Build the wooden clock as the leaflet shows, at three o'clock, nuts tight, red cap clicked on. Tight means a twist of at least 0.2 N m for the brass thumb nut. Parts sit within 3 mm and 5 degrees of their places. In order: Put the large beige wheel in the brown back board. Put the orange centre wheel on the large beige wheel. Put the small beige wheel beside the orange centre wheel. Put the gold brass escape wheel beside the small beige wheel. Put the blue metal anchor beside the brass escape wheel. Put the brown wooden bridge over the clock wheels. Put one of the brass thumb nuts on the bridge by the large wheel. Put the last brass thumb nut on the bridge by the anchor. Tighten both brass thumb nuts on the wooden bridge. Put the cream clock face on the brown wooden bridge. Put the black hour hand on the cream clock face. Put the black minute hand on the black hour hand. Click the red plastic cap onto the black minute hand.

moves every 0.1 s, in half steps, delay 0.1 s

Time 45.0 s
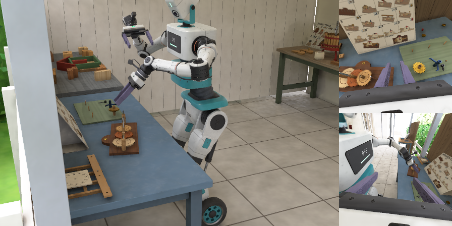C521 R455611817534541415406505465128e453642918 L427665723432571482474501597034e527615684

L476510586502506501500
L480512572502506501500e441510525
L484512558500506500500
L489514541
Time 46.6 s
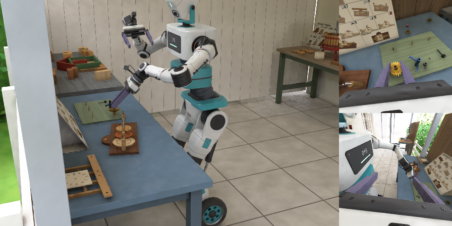C521 R455611818534541415406505465128e453642918 L419679742431571486480500598034e511625692

hold
L500500500
L498500499500500500466
hold
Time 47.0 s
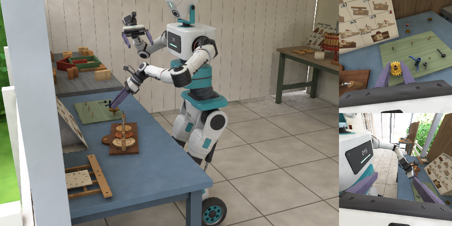C521 R455611818534541415406505465128e453642918 L419679742432572486480500598034e510625692

hold
hold
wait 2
L500498500
L500484500
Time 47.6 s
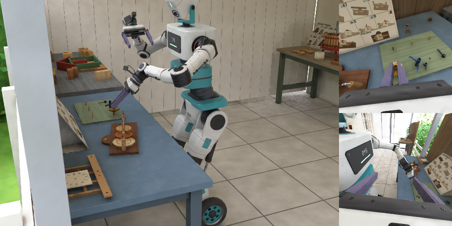C521 R455611818534541415406505465128e453642918 L419679742432572486480500598013e510625692

L500468500
L502456501
L500450496e499468493
L501450477500498500500
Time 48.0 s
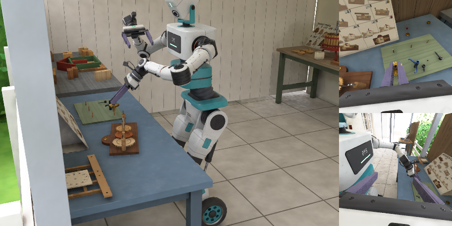C521 R455611817534541415406505465128e453642918 L419670742432572486480500598013e510620691

L500454454500496500500
L501468431500494500500
L503480412500492500500
L509486404499492502500
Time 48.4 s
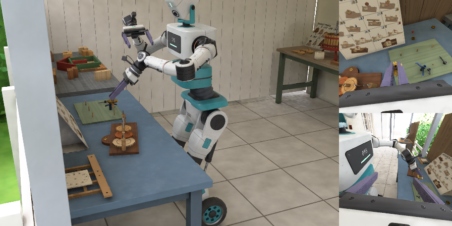C521 R455611818534541415406505465128e453642918 L419664731432572484477500597013e515616688

L518488401499490502500
L530488404500490500500e570484480
L539488410500490500500e573478481
L548490418498492499500
